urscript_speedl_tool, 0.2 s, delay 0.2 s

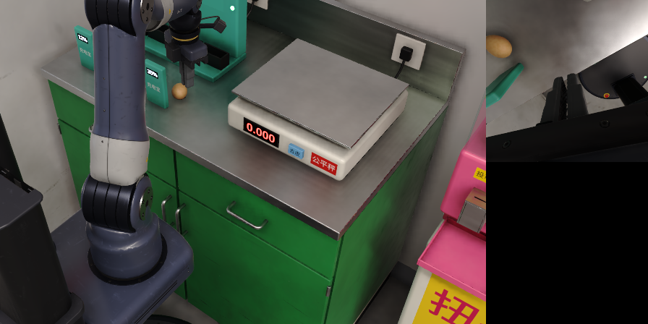R -119 892 1186, 0 100 0, 62 0 -79, 5. Camera 1049, 1 70 71, 100 -2 0

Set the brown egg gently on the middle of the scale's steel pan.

speedl(in_tool([0.060, -0.118, 0.000, -0.15, -0.26, -0.56]), a=5)
rq_move(126)
